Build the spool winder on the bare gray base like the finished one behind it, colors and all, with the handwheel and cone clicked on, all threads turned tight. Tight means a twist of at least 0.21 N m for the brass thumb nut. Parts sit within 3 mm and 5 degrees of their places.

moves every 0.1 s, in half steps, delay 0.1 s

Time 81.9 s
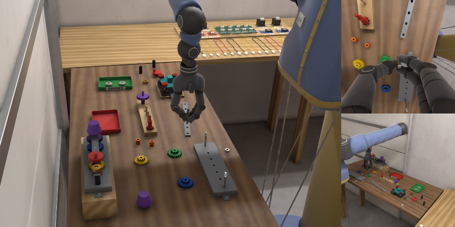C530 R523697577503600504598496520000t500489676i515510678m485506676e494565668

R567492413
R564496415501502497500e506508407
R552514433
R536534453
R520544475
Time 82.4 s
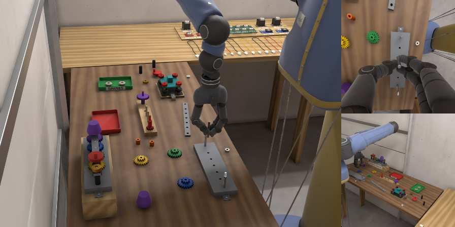C530 R540697555505600505598494519000t500489676i515510678m485506676e495568641

R508542490
R504540499
R503538501
R502534499
R503528498
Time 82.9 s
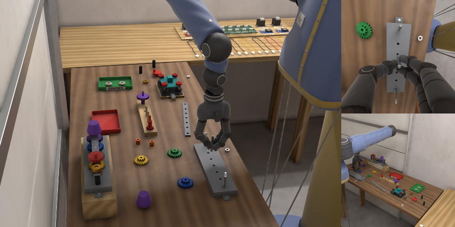C530 R542709552505600505598494519000t500489676i515510678m485506676e494577636

R502516499
hold
hold
hold
hold
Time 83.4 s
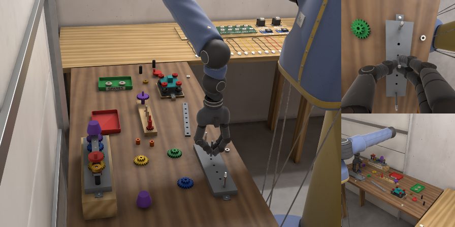C530 R542713552505600505598494519000t500489676i515510678m485506676e494581635

hold
hold
hold
R503500501
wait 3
R503502498
R503508498
R503510498
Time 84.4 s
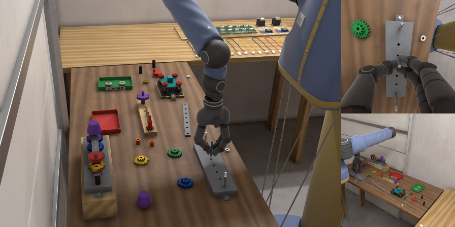C530 R542713552505600505598494519000t500489676i515510678m485506676e494581635

R504508499e501502497
R503504501
R502500499
hold
hold
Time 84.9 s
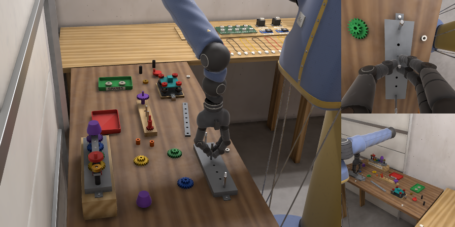C530 R542716552505600505598494519000t500489676i515510678m485506676e494582635

hold
R502500499502500499500
R502502499
R503504498
R503506498
R502506499
hold
